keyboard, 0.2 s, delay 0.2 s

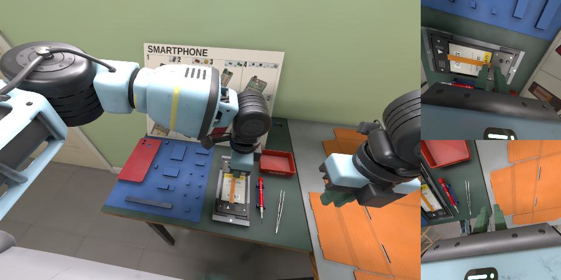R 256 341 134, 0 100 -2, 99 0 -15, 15. L 77 413 247, 0 100 1, 17 -1 99, 15. Base. Head 9 49. Camera 444, 0 75 66, 100 0 0

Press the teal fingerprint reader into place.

L> r4
